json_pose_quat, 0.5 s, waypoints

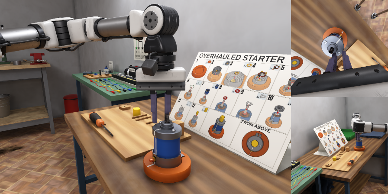R 622 -294 123, 0 -1 -100, -57 82 -1, 18. Camera 241 -568 298, 74 63 -25, 64 -77 -2
{"arm": {"position": [0.622, -0.294, 0.123], "rotation": [0.002, 0.297, -0.955, 0.004], "gripper": 0.018}}

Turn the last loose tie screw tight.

{"arm": {"position": [0.616, -0.292, 0.122], "rotation": [0.003, 0.698, -0.716, 0.001], "gripper": 0.013}}
